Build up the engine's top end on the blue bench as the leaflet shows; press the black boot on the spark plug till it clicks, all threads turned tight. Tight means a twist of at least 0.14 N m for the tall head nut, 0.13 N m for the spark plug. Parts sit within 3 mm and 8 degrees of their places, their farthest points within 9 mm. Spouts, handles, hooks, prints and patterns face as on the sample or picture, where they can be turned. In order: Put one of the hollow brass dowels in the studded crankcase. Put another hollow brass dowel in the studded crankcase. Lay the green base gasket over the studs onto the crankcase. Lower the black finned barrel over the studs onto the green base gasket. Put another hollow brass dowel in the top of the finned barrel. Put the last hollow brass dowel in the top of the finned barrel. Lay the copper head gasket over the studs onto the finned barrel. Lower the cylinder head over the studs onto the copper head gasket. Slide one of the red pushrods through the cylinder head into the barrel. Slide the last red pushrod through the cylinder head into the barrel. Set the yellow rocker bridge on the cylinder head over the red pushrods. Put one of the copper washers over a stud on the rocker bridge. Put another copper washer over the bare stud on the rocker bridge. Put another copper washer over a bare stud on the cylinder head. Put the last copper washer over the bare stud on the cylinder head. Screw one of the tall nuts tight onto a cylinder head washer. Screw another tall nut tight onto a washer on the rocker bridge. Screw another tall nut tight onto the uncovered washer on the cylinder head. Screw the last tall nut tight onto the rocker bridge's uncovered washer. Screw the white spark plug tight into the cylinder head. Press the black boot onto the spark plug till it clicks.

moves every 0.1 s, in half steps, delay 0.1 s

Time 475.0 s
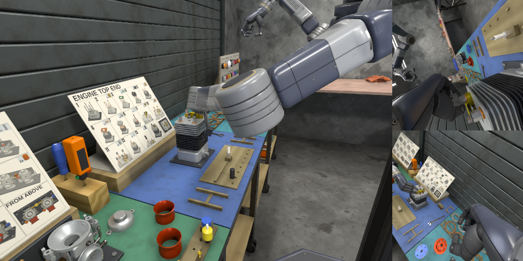C522 R569494540499598482400500508012t517528606i518566608m507544574r490541566l479539559e644495523 L503559462454541579414500450010t515471624i515436626m506457574r490459565l478461559e523520337

L494476495498480495500
L490490493496472494500
L486496493496466494500
L483498494496464494500
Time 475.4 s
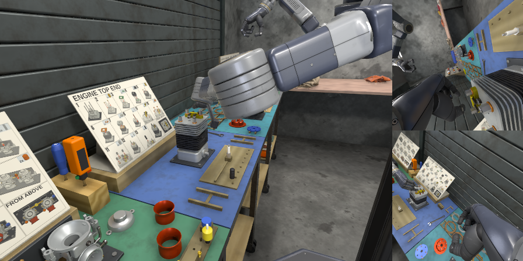C522 R569493540499598482400500508012t517528606i518566608m507544574r490541566l479539559e644495523 L501555461443544570423502436010t515471624i515436626m506456574r490460566l478461559e520512336

L483498494496464494500
L483498494498466495500
L483496494498466495500
L483496494497464492500
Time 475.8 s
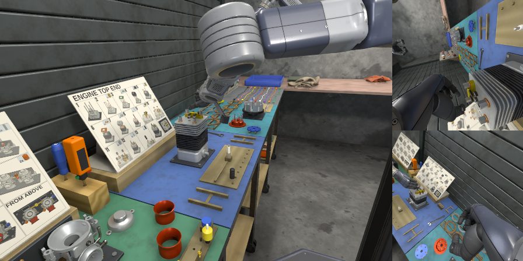C522 R569494540499598482400500508012t517528606i518566608m507544574r490541566l479539559e644495523 L496555460429549551443504418010t515471624i515436626m506456574r490460566l478461559e515497341

L481498493496464494500
L481498493496464494500
L480496495496464494500
L480496495496464494500
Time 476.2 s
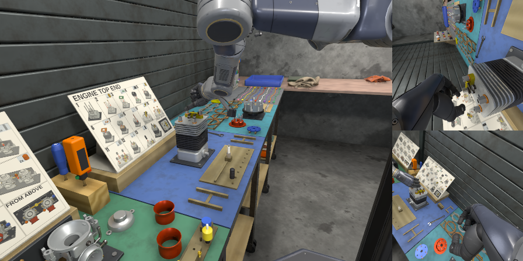C522 R569494540499598482400500508012t517528606i518566608m507544574r490541566l479539559e644495523 L491554458421554529468504405010t515471624i515436626m506456574r490460566l478461559e514483353

L480498495496464494500
L480498495496466494500
L480498495496466494500e506498538
L483498494496468494500e504508529
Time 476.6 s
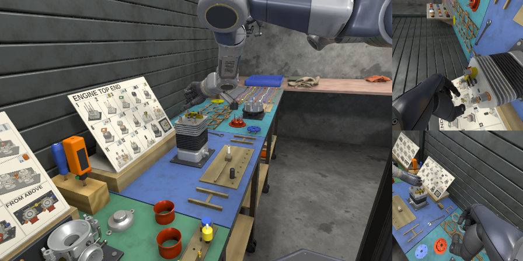C522 R569494540499598482400500508012t517528606i518566608m507544574r490541566l479539559e644495523 L486554457419559506495502400010t515471624i515436626m506456574r490460566l478461559e516477364

L489500495496476494500
L493504497500484496500
L495510497501490498500
L498518495
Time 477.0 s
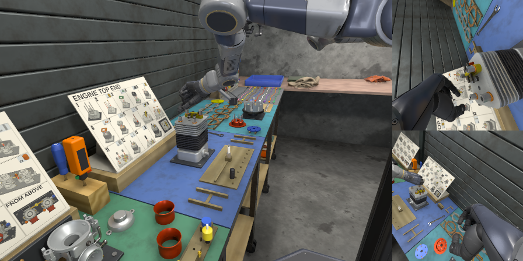C522 R569494540499598482400500508012t517528606i518566608m507544574r490541566l479539559e645495522 L483555456422562491512501401010t515471624i515436626m506456574r490460566l478461559e517478369

L500518496
L502518496
L501520498
L501520498
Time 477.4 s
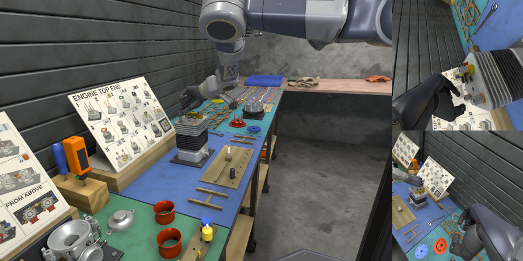C522 R569493540499598482400500508012t517528606i518566608m507544574r490541566l479539559e644495523 L483560455422562490513500401010t515471624i515436626m506456574r490460566l478461559e516482370

L502520496
L502512496
hold
L501500498
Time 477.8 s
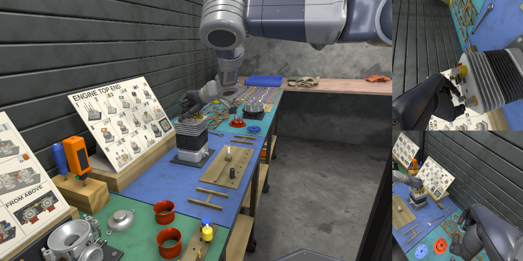C522 R569494540499598482400500508012t517528606i518566608m507544574r490541566l479539559e645495522 L483564455422562490512500401010t515471624i515436626m506456574r490460566l478461559e516485370

Le502494505
hold
hold
Lt500495500i501506500
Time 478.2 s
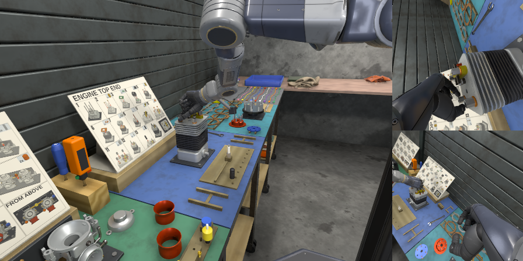C522 R569494540499598482400500508012t517528606i518566608m507544574r490541566l479539559e644496523 L483564456422562491512500401010t515471624i515436626m506456574r490460566l478461559e516485371

hold
Lt500495500i501506500
Lt500495500i501506500
Li500501500
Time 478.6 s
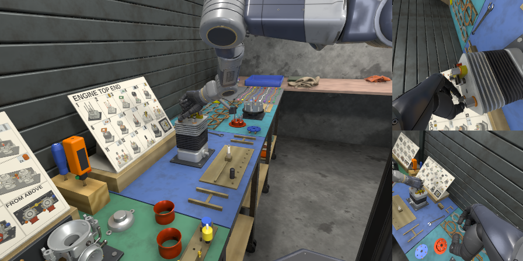C522 R569493540499598482400500508012t517528606i518566608m507544574r490541566l479539559e644496523 L483564456422562491512500401003t515467625i516441626m506456574r490460566l478461559e516485371

Lt501485495i502517494m500500499r500500499l501500499
Lt503470486i506531483m500500497r500500497l501500498
Lt506459476i510541473
Li509540473m500500497r500500497l501500497
Lt505459476i509541473m500500497r500500497
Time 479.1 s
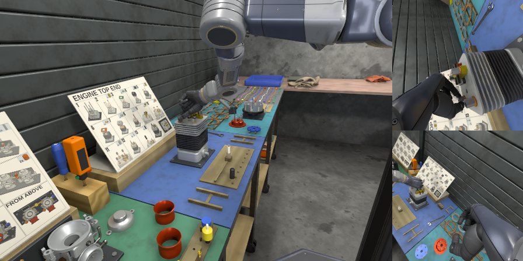C522 R568494540499598482400500508012t517528606i518566608m507544574r490541566l479539559e644496523 L483564456422562491512500401000t515464624i516443625m506456572r490460564l479461557e516485371

Lm500500497l501500498
Lt505460477m500500497r500500497l500500498
hold
L502498496500506500500m500500497r500500497l500500498
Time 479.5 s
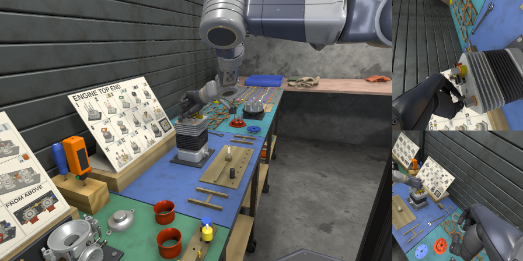C522 R569493540499598482400500508012t517528606i518566608m507544574r490541566l479539559e644496523 L483564455422562491512501401000t515463624i516442626m506456569r490460561l479460555e516485371

L503498495499520502500
L503498495499530502500m500500497r500499498l500499498
L503498495500532500500
L503498495501532498500m500500497
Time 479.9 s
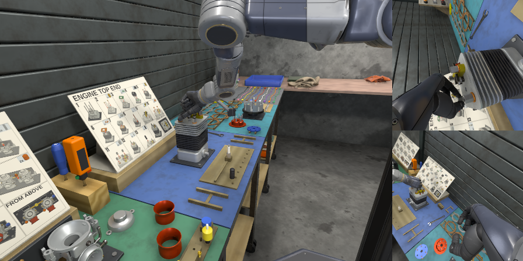C522 R569494540499598482400500508012t517528606i518566608m507544574r490541566l479539559e644496523 L483564455421561501499500400000t516463624i516442626m506456566r490460558l479460553e515484366

L503498495501532498500t504462478m500499498r499499499l500499499
L504498495500532500500
L504498495500534500500i510544472l500499499
L504500495500534500500t502464480i510545471r500498499
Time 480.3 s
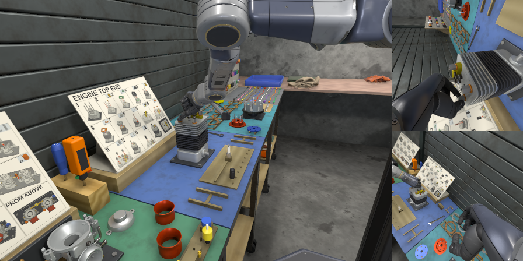C522 R568493540499598482400500508012t517528606i518566608m507544574r490541566l479539559e644496523 L483563455423562519476500403000t518461623i516441626m506455563r490459557l478459551e514485356

L506500496501534498500
L506500496501534498500t500466481i510545472
L508500497501534498500
L507500499501526498500
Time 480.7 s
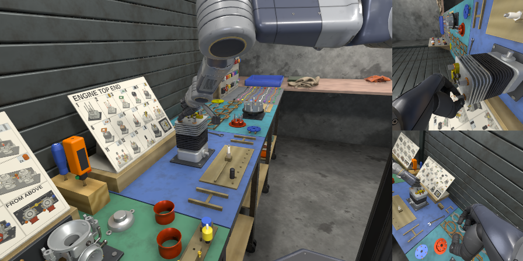C522 R568493540499598482400500508012t517528606i518566608m507544574r490541566l479539559e644496523 L482563454430562537453500412000t520459622i515439626m506455563r490457556l478458551e514490347

L509500500501514498500t498468482i510546471
hold
hold
L503498499500500500500
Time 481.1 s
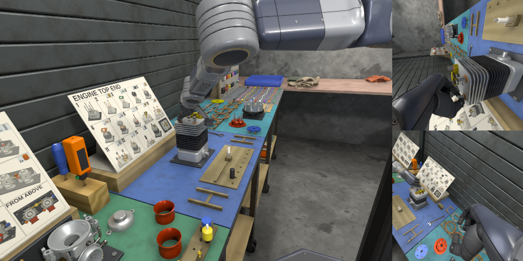C522 R568494540499598482400500508012t517528606i518566608m507544574r490541566l479539559e644496523 L482563454435562544444500417000t520459622i515439627m506455563r490457556l478458551e515492344

hold
Lt496469483i510547470
hold
L501498498500500500500
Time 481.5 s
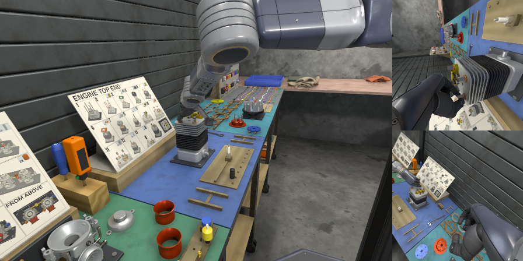C522 R569494540499598482400500508012t517528606i518566608m507544574r490541566l479539559e645496523 L482563454434562543445499417000t520459622i515438627m506455563r490457556l478458551e515492345

hold
hold
L504498497t496470483i510548469
Lt498471485i509545472
L505498498t497485494i504525491
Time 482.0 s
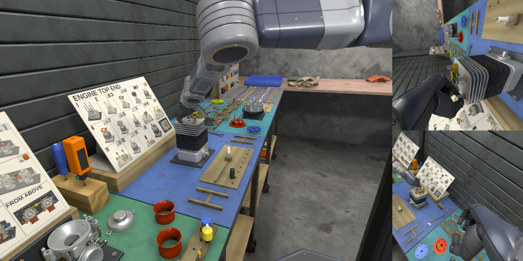C522 R569494540499598482400500508012t517528606i518566608m507544574r490541566l479539559e644496523 L482563454434562542445499416000t518459622i515438626m506455563r490457556l478458551e515491345

L511498501503506499500t501500500i500499500
Lt500501500i500498500
Lt500501499i500497499
L504498500t500501499i500497499
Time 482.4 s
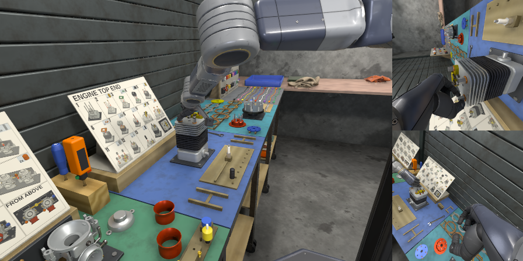C522 R569493540499598482400500507012t517528606i518566608m507544574r490541566l479539559e644496523 L483563454435562544443500418003t519463623i515437627m506455563r490457556l478458551e515492344

Lt499504500i500496500m500501503r500501502l500501502
Lt497506501i499498500r500503504l500501503
Lt496506501i499501500m500501507r500502506l501503504
Lt496505501i500502499m500500505r500501504l501501505
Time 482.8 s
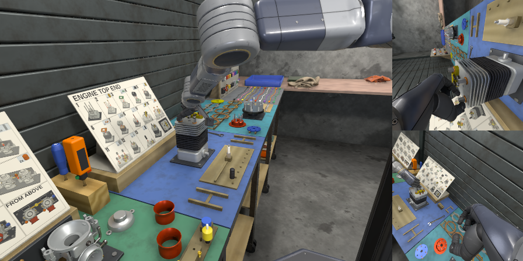C522 R569494540499598482400500508012t517528606i518566608m507544574r490541566l479539559e644496523 L483563455435562545443500418009t517468624i515433626m506456566r490459559l478459553e515493344

Lt498502501m500500504r500500502
Lm500499503r500500502l500500503
Lt501499500m500500502r500500502l500501502
Lm500500502r500500502l500500502
L499498497m500500502r500500502
Lr500500502
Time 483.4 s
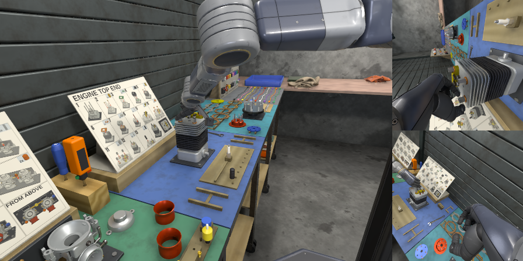C522 R569494540499598482400500508012t517528606i518566608m507544574r490541566l479539559e644496523 L483563455435562545443500418011t515471624i515435625m507456572r490459564l478461558e515493344

L501498498r500500502
Lm500501501
hold
Lt500501500
L502486496501498498500
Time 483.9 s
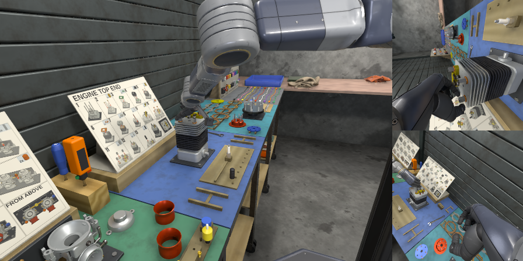C522 R569494540499598482400500508012t517528606i518566608m507544574r490541566l479539559e644496523 L483563455435562545443500418010t515471624i515435625m507457574r490460566l478460559e515493345

L502466496502496496500
L501452498503488493500
L502448501504476487500
L507454499504470482500
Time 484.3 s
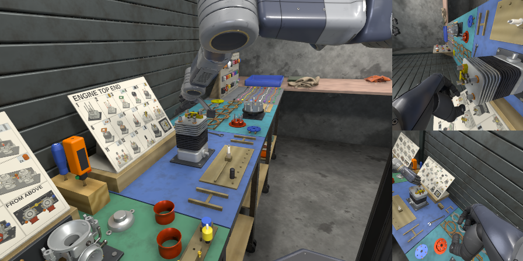C522 R569494540499598482400500508012t517528606i518566608m507544574r490541566l479539559e644496523 L483556455435564541449504414011t515472624i515435625m507457574r490460566l478460559e515486345

L514466498505468480500
L525482494505468480500
L535500492505468480500
L542512491506468483500
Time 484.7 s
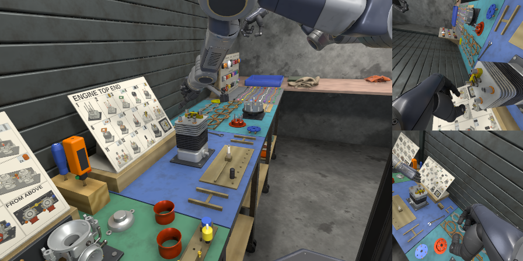C522 R569494540499598482400500508012t517528606i518566608m507544574r490541566l479539559e644496523 L487550454437572528473513405011t515472624i515435625m507457574r490460566l478460559e516473349

L545518488506468483500
L547518489505470480500
L547518489505470480500e499512521
L547520489505468480500e498518523
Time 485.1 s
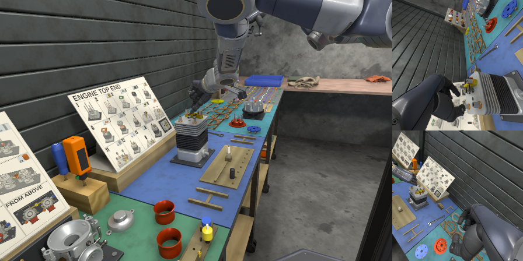C522 R569494540499598482400500508012t517528606i518566608m507544574r490541566l479539559e644496523 L497555452443580517499520402011t515472624i515435625m507457574r490460566l478460559e516474352

L546520491504468482500e496526522
L545520490504468482500e497530525
L545520488505468480500e498530523
L545520488505470480500e499536520
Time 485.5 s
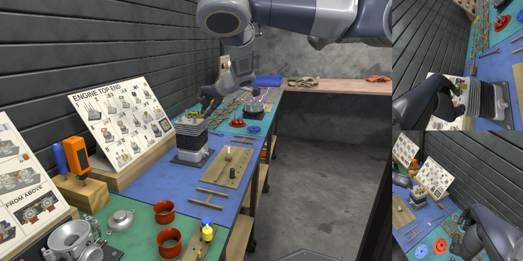C522 R569493540499598482400500508012t517528606i518566608m507544574r490541566l479539559e644495523 L508560450453588507527522406011t515472624i515435625m507457574r490460566l478460559e515479357

L545520488504470482500e500538522
L545520488504468482500e500532524
L545518488507468481500e503536526
L545522488507468481500e503540521
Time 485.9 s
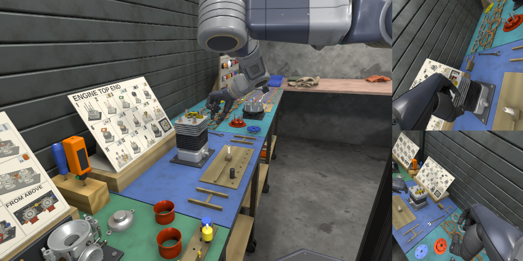C522 R568493540499598482400500507012t517528606i518566608m507544574r490541566l479539559e644495523 L518564448465594501551519416011t515472624i515435625m507457574r490460566l478460559e515487361

L544522488504470482500e505538522
L539522488504470482500e508540521
L534528490505468480500e508542520
L523534493505468480500
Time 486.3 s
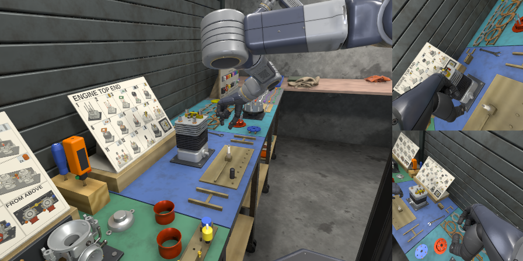C522 R569494540499598482400500508012t517528606i518566608m507544574r490541566l479539559e644495523 L528570445480598498572514432011t515472624i515435625m507457574r490460566l478460559e516496366

L513540495505468480500
L507544495504470482500
L502546496505472485500
L499540497504478487500e508528502
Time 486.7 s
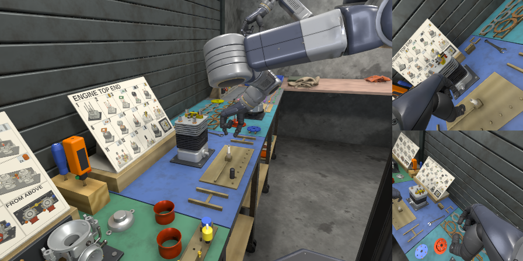C522 R569494540499598482400500508012t517528606i518566608m507544574r490541566l479539559e644496523 L531580445495600499588504452011t515472624i515435625m507457574r490460566l478460559e518506368

L499532497502488492500
L501520498
hold
L502498496502500501500
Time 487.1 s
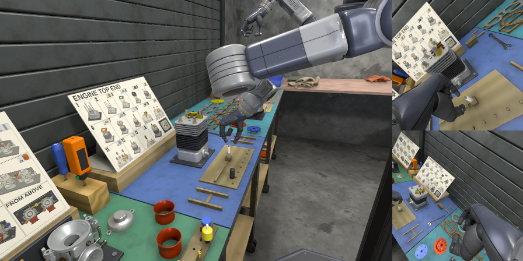C522 R569494540499598482400500508012t517528606i518566608m507544574r490541566l479539559e644496523 L531586445500600500591500460011t515472624i515435625m507457574r490460566l478460559e519511368

L500498496
L500500496500500500500
L498504504
L494510513
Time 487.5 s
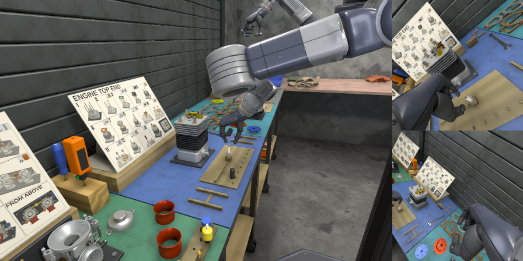C522 R569494540499598482400500508012t517528606i518566608m507544574r490541566l479539559e644496523 L531586445500600500592500460011t515472624i515435625m507457574r490460566l478460559e519511368

L493518514
L497522507
L500522500
L501522498
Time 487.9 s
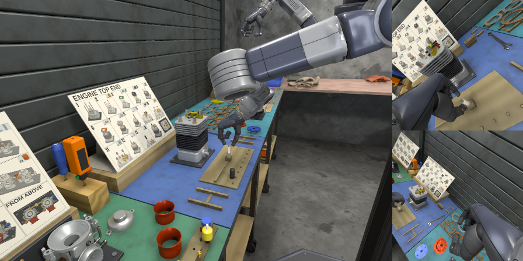C522 R569494540499598482400500508012t517528606i518566608m507544574r490541566l479539559e644496523 L530590448500600500591500460011t515472624i515435625m507457574r490460566l478460559e520513370

L502520496
L501518498
L501512498e502502505
hold
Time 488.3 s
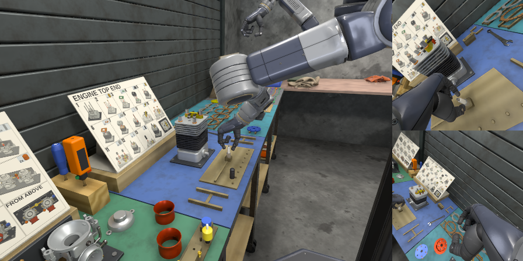C522 R569494540499598482400500508012t517528606i518566608m507544574r490541566l479539559e644496523 L530595448500600500591500460011t515472624i515435625m507457574r490460566l478460559e522516370

hold
Lt500499500
L502500496t500495500i500504500
hold
L501500498i500504500
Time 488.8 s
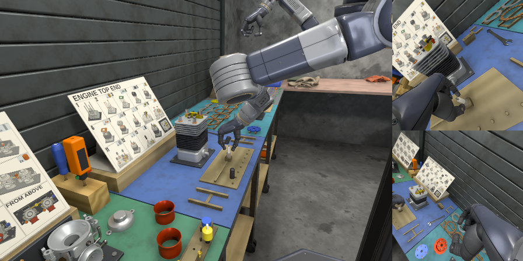C522 R569493540499598482400500508012t517528606i518566608m507544574r490541566l479539559e644496523 L530595448500600500591500460008t515469624i515437625m507457574r490460566l478460559e522516371

Lt500496500i501504500
Lt500496500i501504500
Lt500496500i501504500
Lt500499500i500501500
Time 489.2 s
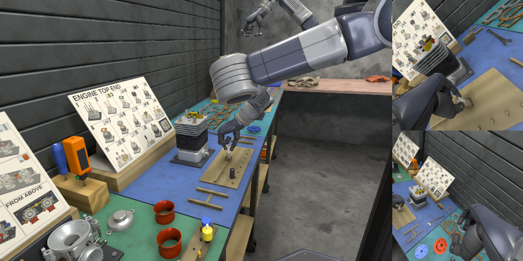C522 R569494540499598482400500508012t517528606i518566608m507544574r490541566l479539559e644496523 L530595448500600500591500460001t515465625i516441626m507457574r490460566l478460559e522516371

Lt500496499i500504499r500500499
Lt501492497i501508497m500500497r500500497l501500498
Lt501489496i502511496
Lm500500497r500500497l501500497
Lt501489497i502511497m500500497r500500497
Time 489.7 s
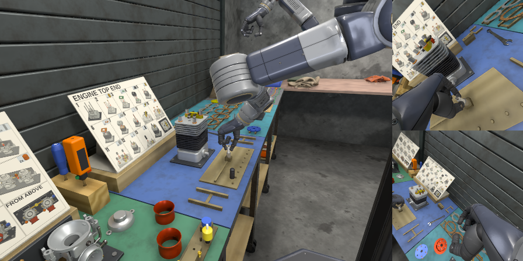C522 R569494540499598482400500508012t517528606i518566608m507544574r490541566l479539559e644496523 L530595448500600500591500460000t515464624i516442625m507457572r490460564l479460558e522516371

Lm500500497l500500498
L502496496i501511496m500500497r500500497l500500498
L502480496m500500497l500500498
L501460498
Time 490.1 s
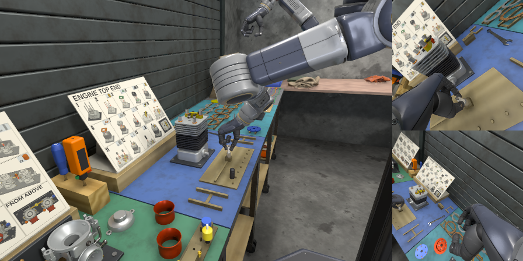C522 R569494540499598482400500508012t517528606i518566608m507544574r490541566l479539559e644496523 L530595448500600500591500460000t515464624i517443626m507457568r490460561l479460555e522516371

L501440498500508500500t501489496m500500497r500499497l500499498e485464490
L501424498501518498500e481450484
L499408497500524500500e477440474
L494396499500528500500m500499498r500499498l500499498e478432467
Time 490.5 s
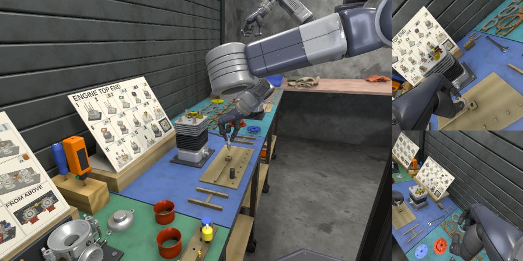C522 R569494540499598482400500508012t517528606i518566608m507544574r490541566l479539559e644495523 L530583448500600500589500454000t515464624i516443625m507456565r490459558l479459553e519509368

L479396503500532500500e481430460
L461404508500534500500e486430456
L438420513500534500500m500499499r499498499e491444454
L419438517500534500500e494460462
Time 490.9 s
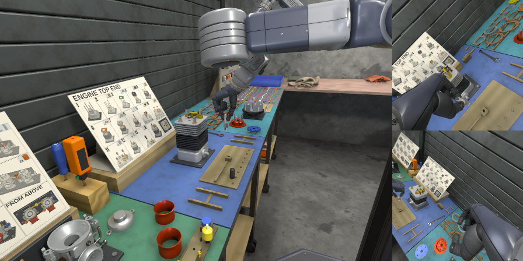C522 R569494540499598482400500508012t517528606i518566608m507544574r490541566l479539559e644496523 L525561449500600500575500434000t515464624i516443625m507455563r490458556l478459551e515493359

Re497498501 L406452520501532498500e498474472
Re497500501 L402458520501530498500e500486487
Re497498501 L406462520502530501500e500498500
L418470518501526503500
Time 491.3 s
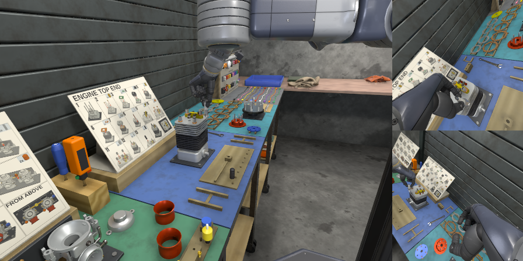C522 R568494540499598482400500508012t517528606i518566608m507544574r490541566l479539559e644495523 L505549453501600500557499418000t515464624i516443625m507455563r490457555l478458551e514487353

L447500510499518502500
L472528502500510500500
L491536500
L499532497
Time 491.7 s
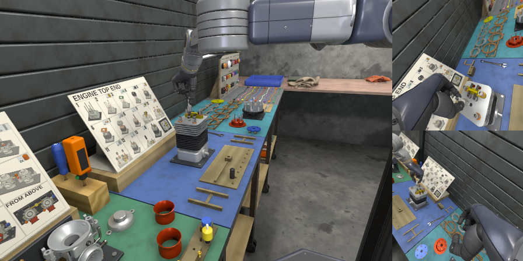C522 R569494540499598482400500508012t517528606i518566608m507544574r490541566l479539559e645495523 L491549457501600500545499411000t515464624i516443625m507455563r490457555l478458551e514490355

L502520496
hold
hold
hold
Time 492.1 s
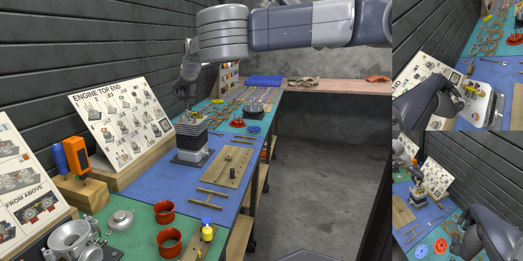C522 R569494540499598482400500508012t517528606i518566608m507544574r490541566l479539559e645495523 L491553457501600500544500410000t515464624i516443625m507455563r490457555l478458551e514493355

L503498495502500501500
L503498493504500500500
L501502494504500500500
L502504496e500500500
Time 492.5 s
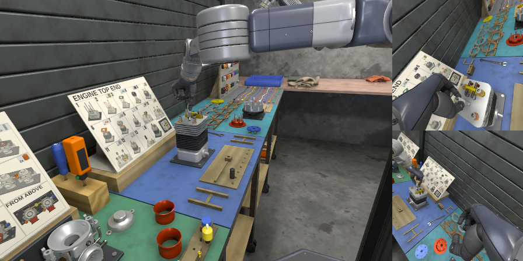C522 R569494540499598482400500508012t517528606i518566608m507544574r490541566l479539559e645495523 L491553456500600502545501410000t515464624i516443625m507455563r490457555l478458551e514494354

L502506496e500500504
L502508496e500504504
L501508498
L501508498
